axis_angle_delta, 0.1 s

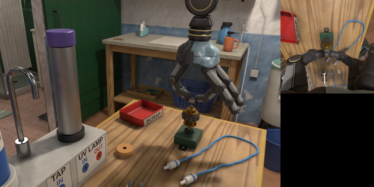R 699 -1 143, 0 0 -100, -84 -54 0, 9, tips 0 -19 158, 30 125 156, 0 14 160, -30 124 157. Camera 165 416 429, 84 -39 -38, -41 -91 2

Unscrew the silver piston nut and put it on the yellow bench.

position: -0.1 1.6 0.0; rotation: 0.00 0.00 -1.00 6.0; gripper: 0.0; thumb: 0.0 0.6 -0.3; index: 0.0 0.2 -0.1; middle: 0.0 -0.9 -0.5; ring: 0.0 0.1 -0.1
